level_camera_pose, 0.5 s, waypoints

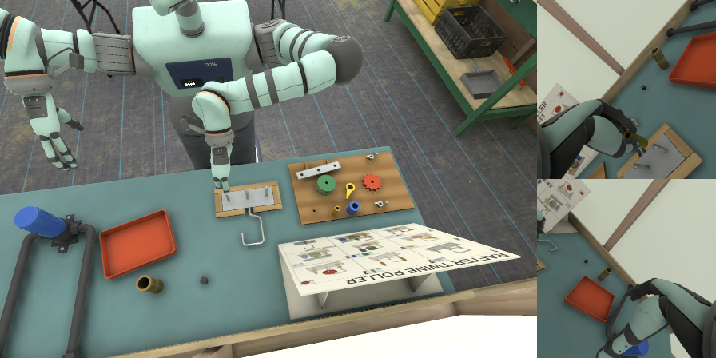R -398 450 313, 0 100 0, 16 0 -99, 81, tips 13 -10 103, 18 89 104, 3 90 105. L -105 590 302, 1 100 0, -16 0 99, 8, tips 13 -29 104, 20 -48 105, 5 -51 105. Base. Camera 1545, 2 88 47, 100 -2 0
R400612328500600500516500401081t500500500i500500500m500500500 L474647326501600500484500599008t500500500i500500500m500500500 B500500500

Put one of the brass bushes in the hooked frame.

R401612328500600500516500401081 L473651326500600500484500599000t501491497i499504499m500505498
